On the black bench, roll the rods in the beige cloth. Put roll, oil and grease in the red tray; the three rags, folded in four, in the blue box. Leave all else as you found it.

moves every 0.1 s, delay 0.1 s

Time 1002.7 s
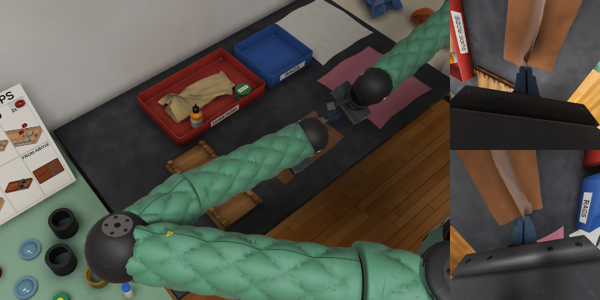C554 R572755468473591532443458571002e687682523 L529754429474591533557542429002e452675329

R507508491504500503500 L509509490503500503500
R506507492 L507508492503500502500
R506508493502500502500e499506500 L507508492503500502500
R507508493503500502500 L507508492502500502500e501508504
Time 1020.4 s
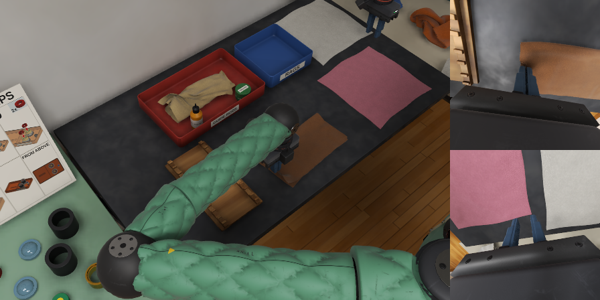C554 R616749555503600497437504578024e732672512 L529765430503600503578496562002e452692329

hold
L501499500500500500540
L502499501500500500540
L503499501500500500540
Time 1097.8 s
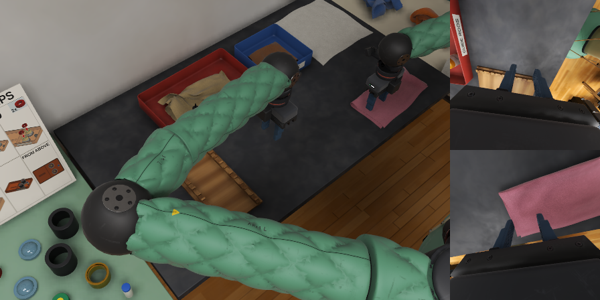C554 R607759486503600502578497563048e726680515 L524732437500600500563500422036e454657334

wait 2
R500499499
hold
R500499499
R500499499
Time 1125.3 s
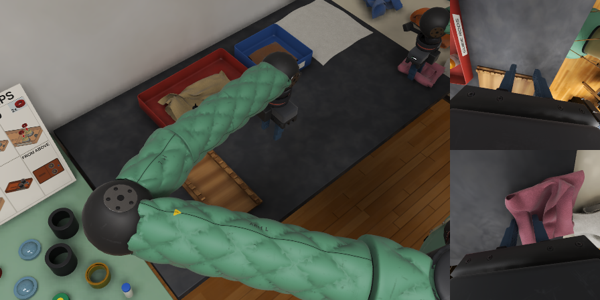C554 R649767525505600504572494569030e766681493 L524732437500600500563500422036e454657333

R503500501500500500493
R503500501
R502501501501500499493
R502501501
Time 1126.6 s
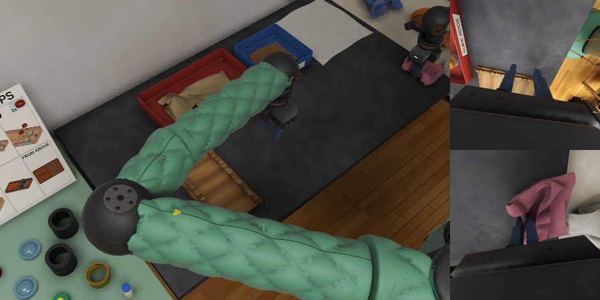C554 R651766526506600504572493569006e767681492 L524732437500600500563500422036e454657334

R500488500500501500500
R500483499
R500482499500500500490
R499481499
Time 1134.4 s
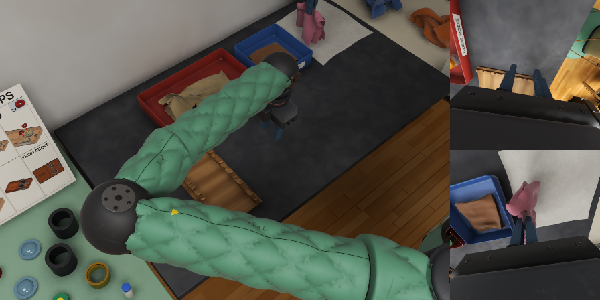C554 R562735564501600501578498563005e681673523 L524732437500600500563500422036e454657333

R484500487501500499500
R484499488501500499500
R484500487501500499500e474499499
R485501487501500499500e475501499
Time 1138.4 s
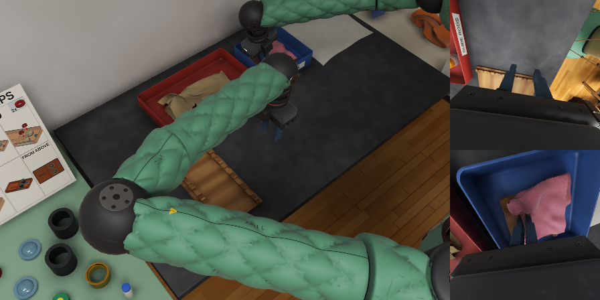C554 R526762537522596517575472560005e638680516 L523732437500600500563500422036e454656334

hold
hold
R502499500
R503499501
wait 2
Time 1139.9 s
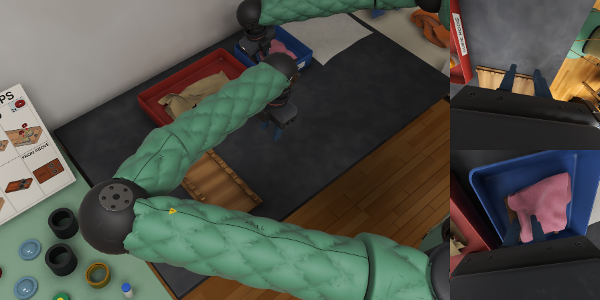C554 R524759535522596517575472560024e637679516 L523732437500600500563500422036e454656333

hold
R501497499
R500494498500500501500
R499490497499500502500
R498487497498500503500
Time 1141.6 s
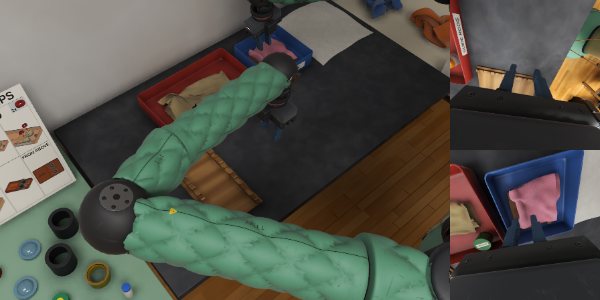C554 R525745535511599509577486562024e645674518 L523732437500600500563500422036e454656333

R510498504499496500500 L506499508
R517497509499493501500 L510498515
R524497513499490501500 L513498522
R531496515498487501500 L517498528
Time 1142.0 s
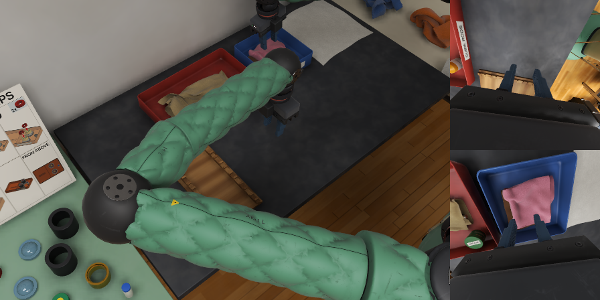C554 R530744538510599509572487569036e649674519 L526732441500600500563500422036e455656338

R534496517497485500500e525502505 L519498530e510500539
R535495518497484500500e525500504 L519498532e511500539
R534494518498484501500e526502504 L518498532e513502540
R535496518498484501500e526504503 L518499531e513504538
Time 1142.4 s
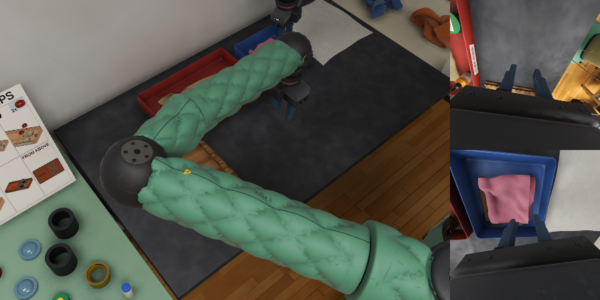C554 R544743546507599507554490583036e663673522 L534732455500600500563500422036e459655353

R535495518497484500500e524504502 L518499531e514503537
R534495517497484500500e524505501 L518499531
R533496517498484500500e521505501 L518499531
R534496517498484500500e521504500 L518499532e510503522
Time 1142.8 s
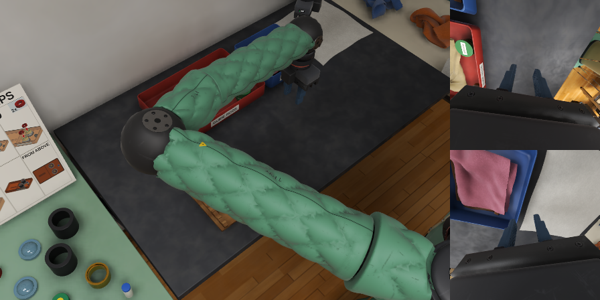C554 R559742554505600505532494594036e678674523 L542732469500600499563500422036e465654369

R534497516498484500500e521503499 L518500533e519510536
R533499515498484501500e520506499 L519502536e522513540
R532499515499484501500e520504499 L520501539e525509542
R532503513499484500500e518507498 L520504538e526511540
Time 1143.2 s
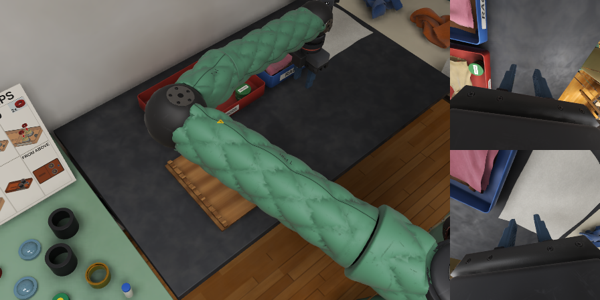C554 R574742562503600503508497600036e692674522 L550733485500600499563500422036e473655384

R533502514499484500500e518506498 L519503539e527511538
R532502514499485500500e517505498 L519503538e529512538
R532501513499484501500 L519503538e530514537
R531501513499484501500 L519503538e532512536
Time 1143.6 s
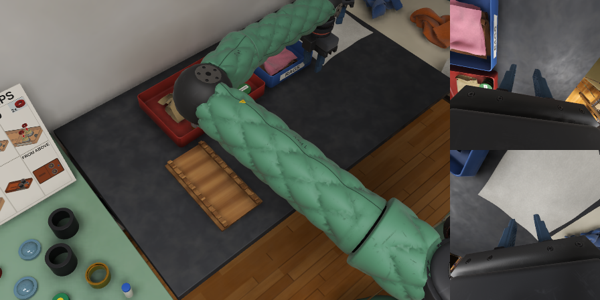C554 R589744569502600502484499599036e704675521 L559735503500600499563500422036e485658400

R533502514500484500500 L520503539e534512535
R532501514500484500500 L519503538e536513535
R532502514499485501500 L519504538e538517535
R531504512499486501500 L517508537e538518532
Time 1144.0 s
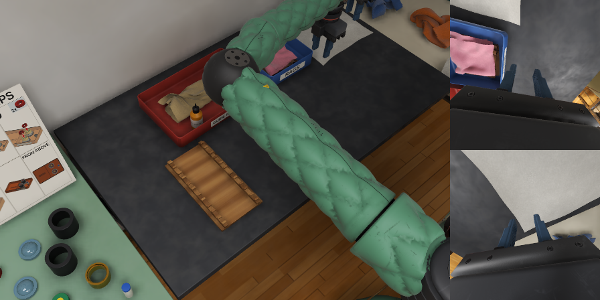C554 R605746576500600501457500590036e718676518 L569737523500600499563499422036e502662417

R529507510500486500500 L514512534e537519529
R524510508500489500500 L509516529
R520512505500491500500 L506520524
R516513503500493499500 L503522519
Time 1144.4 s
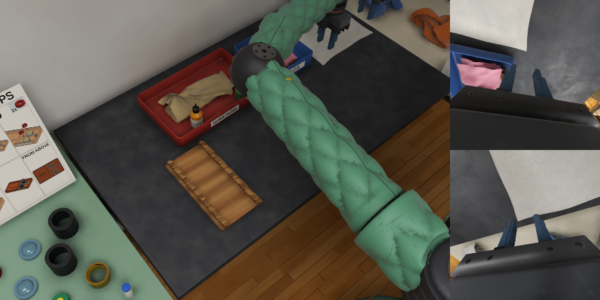C554 R615750580500600500443500582036e723677516 L573744536500600499563499422036e512667424

R512513502500495499500 L502522514
R508513501500497500500 L501521508
R505512500 L500519503e515516508
R502510499 L500517501
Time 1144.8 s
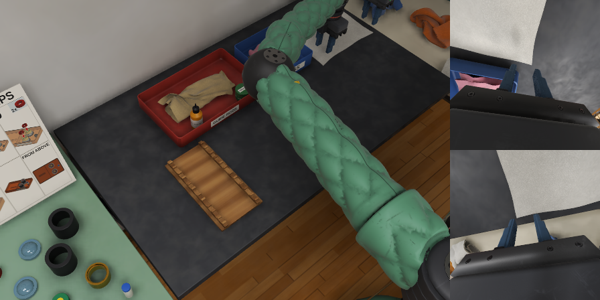C554 R620757582500600500438500578036e726680515 L574754542500600499563500422036e518674429

R501508498 L500514500
R501506498 L500510499
R500503499 L499505499
L499501499
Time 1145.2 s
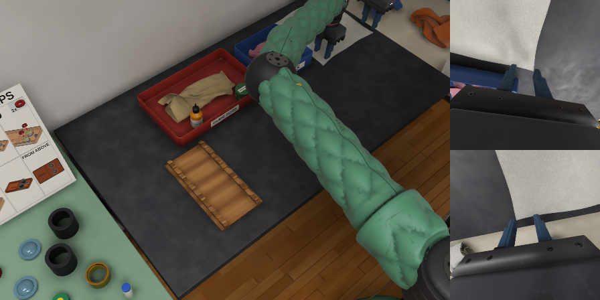C554 R621761582500600500438500578036e727681515 L574760543500600500563500422036e520678430

hold
hold
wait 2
R499498498
R498498497
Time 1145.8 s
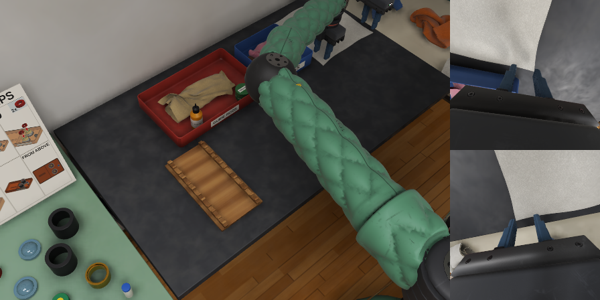C554 R620761582500600500438500578036e726681515 L574761543500600500563500422036e520678430

hold
hold
hold
R500499499 L500500498
R500501499 L501502499
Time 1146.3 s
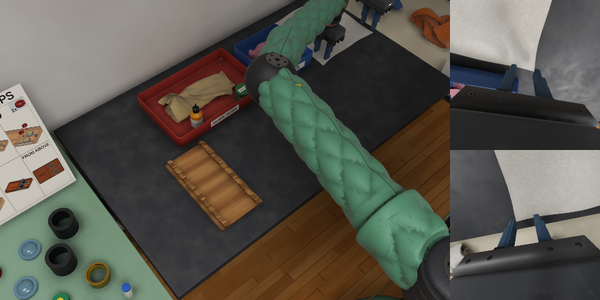C554 R620761581500600500438500578036e726681515 L574761543500600500563500422036e520678430

R499504498 L501504499
R499506498501499500500 L500506499
R499506498 L500507499
R499505498 L500506499
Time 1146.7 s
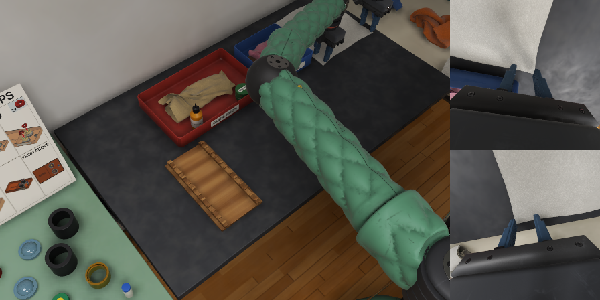C554 R620764581500600500437500578036e726682515 L574764543500600500563500422036e521680430

R499504498 L500505499
R500503498 L500504499
R500502499 L501503498
R500501499 L500502498
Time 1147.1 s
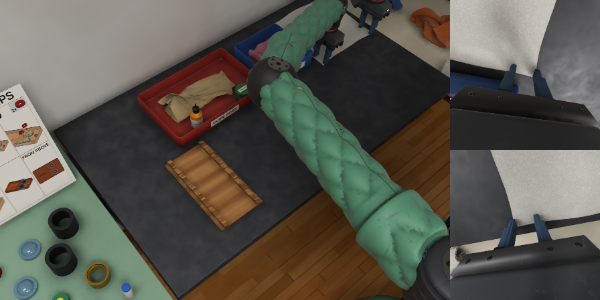C554 R619766581500600500437500578036e725683515 L575766543500600500563500422036e521682430

R500500498 L500501498
R500501498 L500501498
hold
hold
R499501499500500500490 L499501499500500500490
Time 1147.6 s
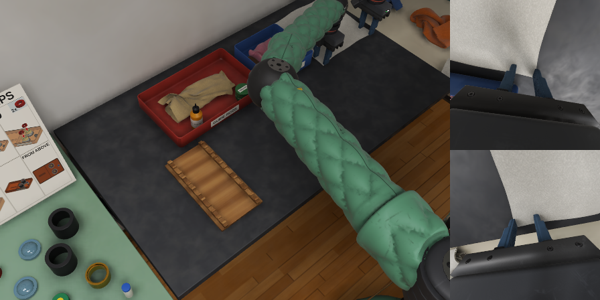C554 R619767581500600501437500578036e725684515 L575767543500600500563500422036e521683430

R499501500500500500490 L499501499500500500490
R499501500500500500490 L499501499500500500490
L499501500500500500493
hold
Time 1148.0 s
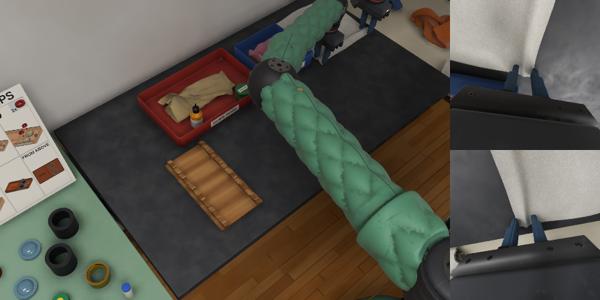C554 R619767581500600500437500578026e725684515 L575767543500600500563500422026e522683431

hold
hold
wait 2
R500501499500500500490 L499501498500500500490
R499501500500500500490e490502503 L499501499500500500490
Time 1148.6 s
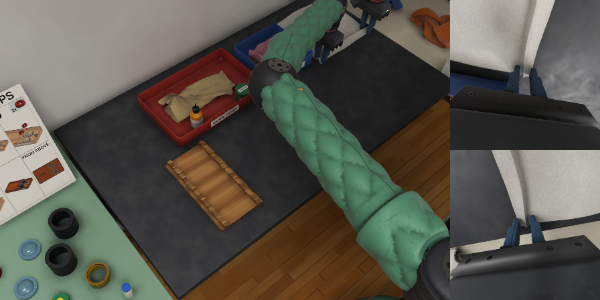C554 R619767582500600500437500578021e725684515 L574767544500600500563500422020e522683431

R499500500500500500492e490501503 L499501499500500500495
R499500499500500500494 L499500499500500500495
R499500499 L499500499
hold
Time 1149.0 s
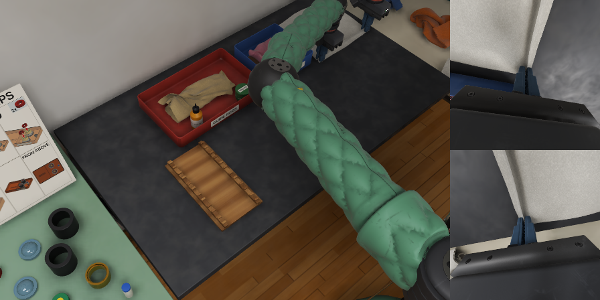C554 R619767582500600500437499578003e724683515 L574767544500600500563500422003e522683431

L499500499
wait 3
R500499498 L500499498
R501498497 L500498497
R502496496501500501500 L502496496501500501500
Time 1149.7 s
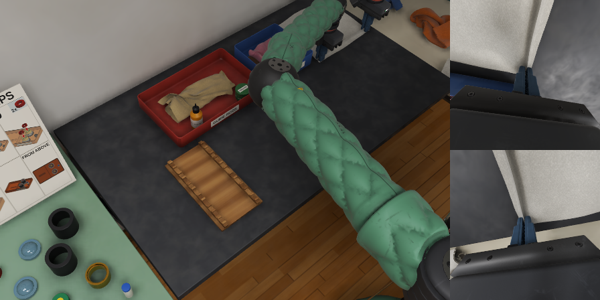C554 R619767582500600500437500578003e724683515 L574767544500600500563500422003e522683431

R503493494502500501500 L503493494502500502500
R505491493502500501500 L504491493502500502500e505497502
R505491491502500501500 L504491491502500501500e504498503
R507493490502500501500 L506492490502500501500e504499503
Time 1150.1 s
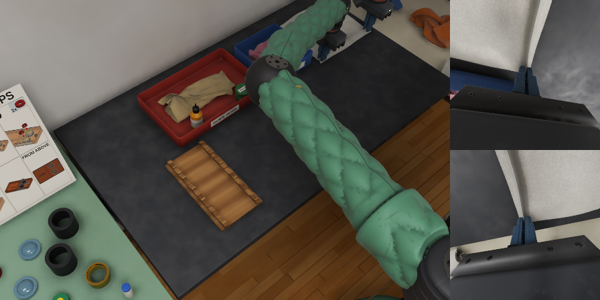C554 R620765580498600503437497578003e728682514 L575765542498600503563504422003e520680430

R508495487501500501500 L508494488502500501500
R511494484501500501500 L511495484501500501500
R514496479501500501500e514499494 L513497479501500501500
R516497477501500501500e516497493 L515497477
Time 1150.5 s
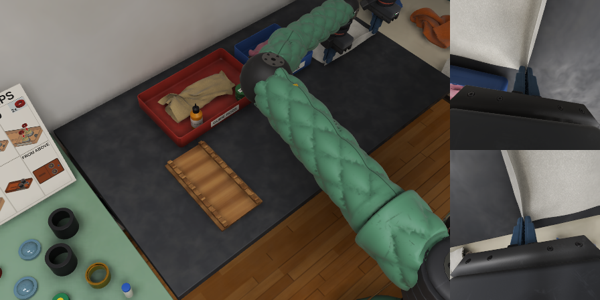C554 R625763574497600505437494578003e734682512 L580763537496600505563506422003e517677428

R515497477501500501500 L515497477501500501500
R515498478501500501500 L515498478
R515498478 L515498479e502501501
R515499477 L515499478501500500500e501500501
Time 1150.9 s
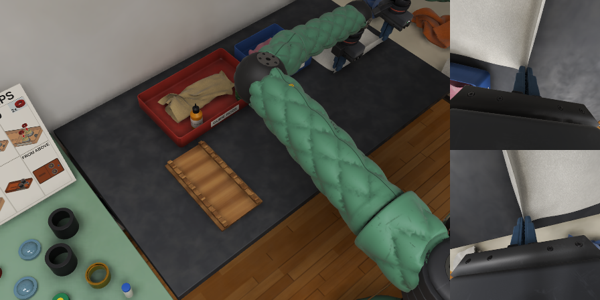C554 R631763565495600507437492577003e745681507 L586762527495600506563508422003e514674426

R515498477501500501500e515502492 L514498478501500501500e501500502
R515498477 L515499477e503502502
R516499477e515505491 L516499477e503502502
R515497478 L515497478
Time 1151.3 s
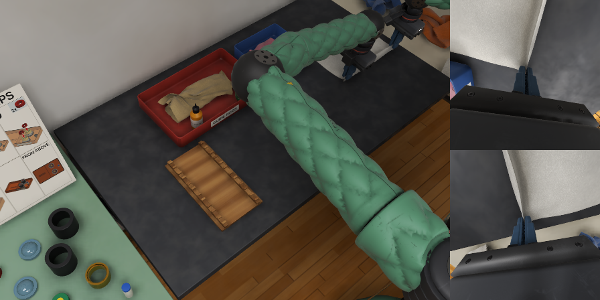C554 R639762554494599508437490577003e756679500 L594762517494600508563510423003e512670425

R516500477500500500500 L515500478500500500500
R514497479 L514497480
R515499479 L515499478
R514498480 L514499479
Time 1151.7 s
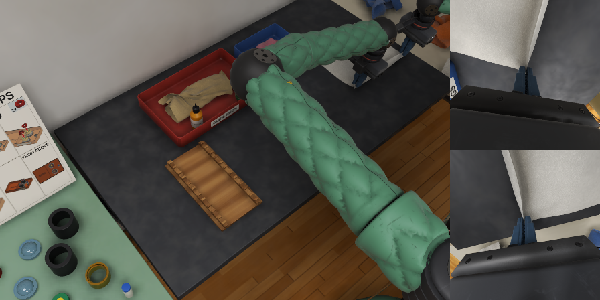C554 R645763546494599508437490577003e762680495 L599762509494599508563510423003e511670424

R515498480499500499500 L515499479e506500504
R515498479 L515499479
R515499479 L515499479499500499500
R514499479 L515499479
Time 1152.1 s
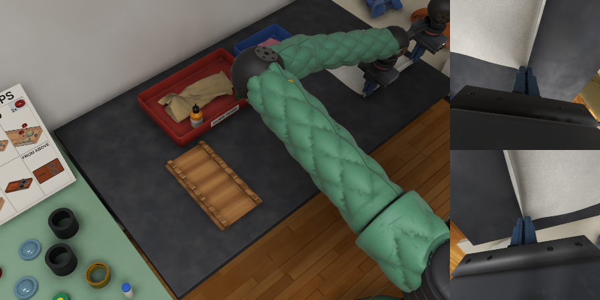C554 R651762537494600507437491577003e769680490 L606763500494600508563510423003e512669425

R515499478 L515499479
R515498479499500499500 L514499479
R515498479 L515499479499500500500e506501504
R514499480 L515499479
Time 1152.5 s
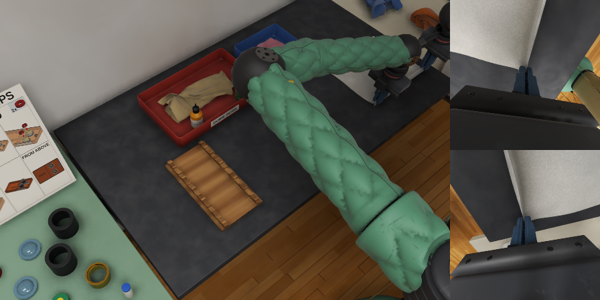C554 R659762527495600507437492577003e778679482 L613763490495600507563509423003e512669425

R514499480 L514499480499500499500
R513499481499500500500 L513499481
R511499484 L510499484
R508499488 L508499488
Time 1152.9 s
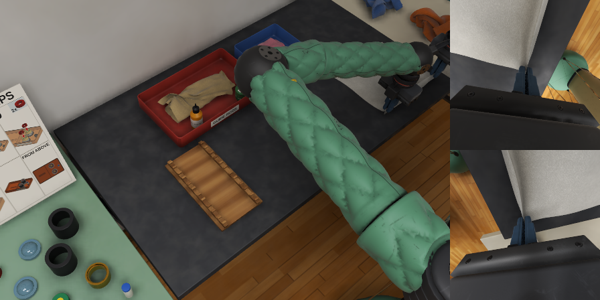C554 R664763521495600506437492577003e782679477 L619763483495600506563507422003e513669426

R504498492 L505499493
R502498496500500499500 L502499496
hold
hold
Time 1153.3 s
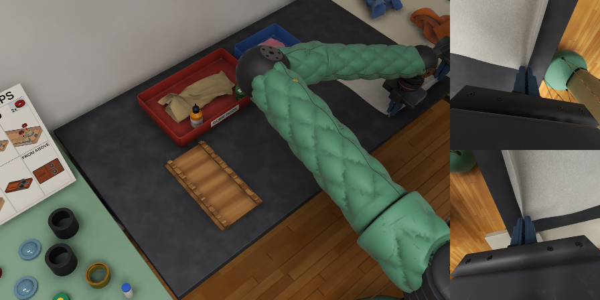C554 R666763518496600506437493578003e784678475 L620763481495600506563507423003e514669426

hold
R499497499 L500497499
R499495500499500500500 L499495500
R498491502499500499500 L497491502499500499500
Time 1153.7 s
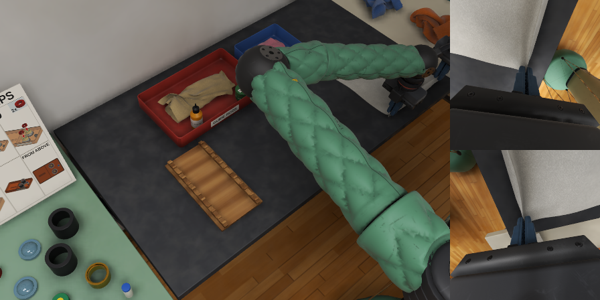C554 R666762518496600505437493578003e784678475 L620762481496600506563507422003e514669426

R496488504499500498500 L496488503498500498500
R494486505498500498500 L495486505498500498500e500499500
R494485506497500498500 L495486506497500498500e500498500
R494485507497500498500 L494485507497500498500
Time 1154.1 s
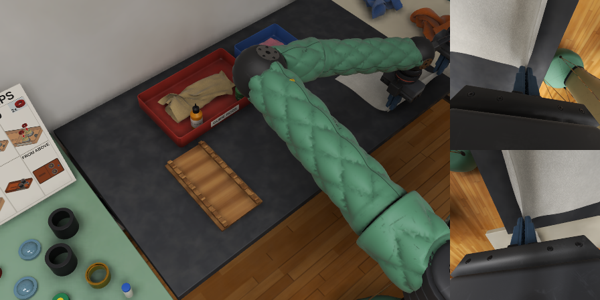C554 R664758521498600502437497578003e782678477 L619758483498600503563503422003e512668425

R494487507497500497500 L494487506497500498500
R492487508497500497500 L493487508497500497500
R492488509497500497500 L492489509497500497500
R492490509496500497500 L492490509496500497500
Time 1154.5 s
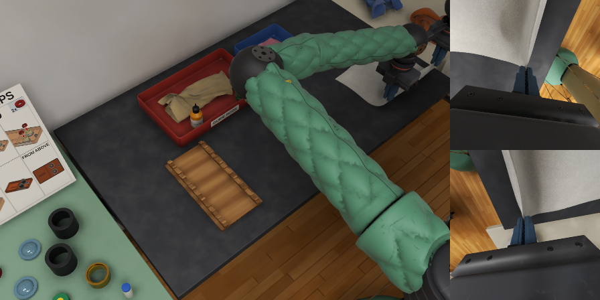C554 R661753525502600497437503578003e778678482 L616753487502600498563497422003e510667424

R492491510496500496500 L492490509496500496500
R491492510496500496500 L492492509496500496500
R491492511496500496500e479498519 L491494510496500497500
R491494511496500496500e479498519 L492495510496500497500
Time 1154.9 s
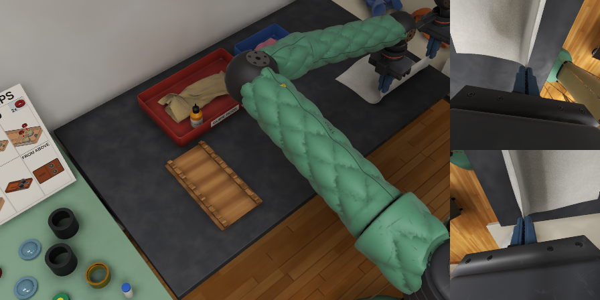C554 R657750530508599491438512577003e771679488 L612750492507599491562488423003e508670422

R491496511495500496500e477499519 L492496510495500496500
R491498511495500496500 L491498510495500496500
R491498511495500496500 L491498511495500496500
R491500511495500496500 L491501510495500496500
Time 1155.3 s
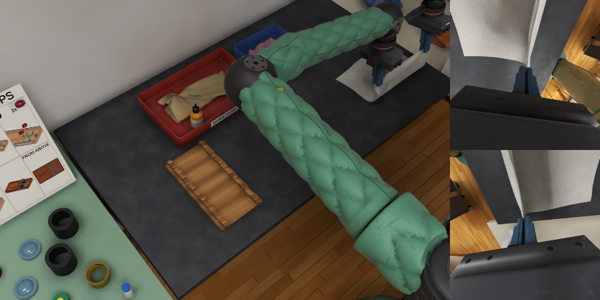C554 R653749535514598483439521576003e763678495 L608749497513598484561479424003e508673422

R490501510495500496500 L491501510495500495500
R491502510495500495500 L492502510495500495500e508514505
R491503510495500495500e473503517 L492504509495500496500
R492504510496500496500e474506516 L492504509495500496500e510515506
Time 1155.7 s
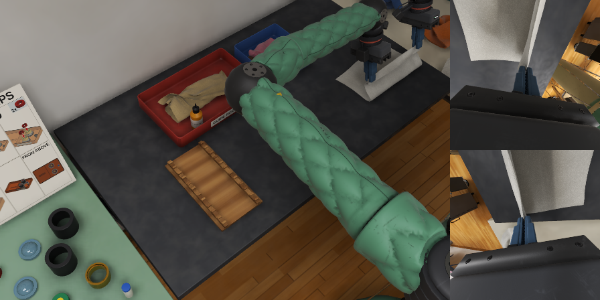C554 R649750541520595475440532574003e754678501 L605750503520595475559468426003e509678423

R493506509495500496500 L492507509495500496500
R492504509495500495500 L492504510495500496500
R492508508495500495500 L493508507495500496500
R492508508495500496500 L492508507495500496500
